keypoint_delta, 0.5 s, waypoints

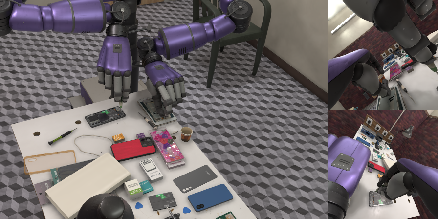R -96 1016 1300, -1 99 -11, 7 -11 -99, 0, tips 28 70 217, 41 92 219, 11 92 219, -18 75 98, -39 73 89. L 93 1067 1246, 25 78 -57, -31 62 72, 12, tips 29 -54 196, 30 -110 198, 11 -76 130, -17 -70 116, -37 -69 104. Camera 1126, 5 64 77, 100 -8 0

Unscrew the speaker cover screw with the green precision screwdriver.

R499504499500501500500501500t499506498i499496498m500497498r499500500l501500500 L500500500502497497499503503t500500500i500500500m500500500r500500500l500500499
